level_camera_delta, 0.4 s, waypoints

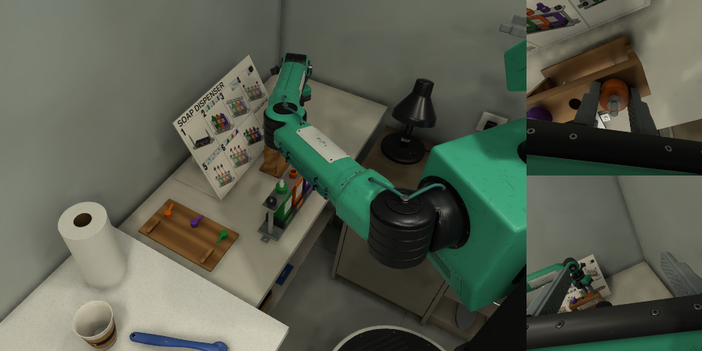R 663 605 1108, -77 7 64, 64 22 74, 110. L 105 995 1176, 0 100 0, 87 0 49, 33. Base. Camera 1136, 1 74 68, 100 -1 0

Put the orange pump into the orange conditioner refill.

R500500500500500500500 L500493500500500500490
